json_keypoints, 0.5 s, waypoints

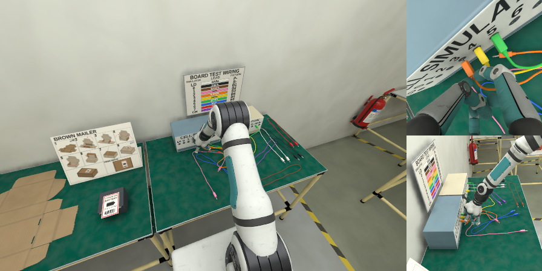R 762 -64 934, 50 5 -86, -87 2 -50, 39, tips 0 28 99, 11 -3 142, 16 22 109, -16 22 108, -10 -2 142. Base. Camera 22 160 1731, 69 -24 -68, -32 -95 0
{"arm": {"points": [701.8, -70.0, 1037.3, 787.6, -64.8, 948.5, 736.2, -63.6, 918.8], "thumb": [0.0, 28.4, 99.5], "index": [10.7, -2.9, 142.4], "middle": [16.2, 22.2, 108.7], "ring": [-16.1, 22.0, 108.2], "little": [-9.7, -2.3, 141.7]}, "base": [0.0, 0.0, 0.000]}

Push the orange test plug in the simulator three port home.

{"arm": {"points": [702.8, -69.7, 1037.4, 788.6, -64.5, 948.6, 737.2, -63.3, 918.8], "thumb": [0.0, 28.5, 99.8], "index": [1.0, -0.5, 136.8], "middle": [15.7, 22.2, 109.0], "ring": [-15.6, 22.2, 107.8], "little": [0.4, -1.1, 136.9]}, "base": [0.0, 0.1, 0.000]}
